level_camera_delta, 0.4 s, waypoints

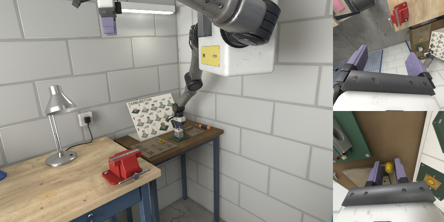R 61 601 1610, 0 100 0, -63 0 78, 32. L -198 -73 851, 0 100 0, -16 0 99, 94. Base. Camera 618, -2 27 96, 100 6 0

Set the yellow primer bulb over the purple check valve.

R500504500500500500500 L500500500 B500500500
